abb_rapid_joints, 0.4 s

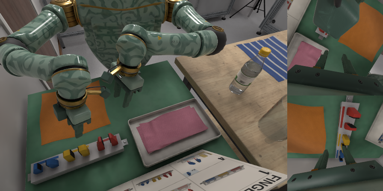R joints 106 27 -77 83 132 -142 -13, 602 -187 134, 13 -23 -97, 86 50 0, 44. L joints 109 13 -79 92 123 -106 54, 517 -39 142, 14 -23 -96, -86 -50 0, 44. Torso joints 221. Base. Camera 851 -28 595, -59 12 -80, 15 99 4
T_ROB_R: MoveAbsJ [105.9,26.7,-77.4,82.7,131.7,-142.4,-12.5], vmax, fine, tool0;
T_ROB_R: g_MoveTo 43.8;
T_ROB_L: MoveAbsJ [108.5,12.5,-79.0,92.0,123.4,-105.9,53.8], vmax, fine, tool0;
T_ROB_L: g_MoveTo 44.4;
Set_torso [220.7];
Set_base [0.0,0.0,0.0];

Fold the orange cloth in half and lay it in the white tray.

T_ROB_R: MoveAbsJ [105.8,26.7,-77.4,82.7,131.6,-142.4,-12.6], vmax, fine, tool0;
Set_base [-32.3,25.6,-11.2];
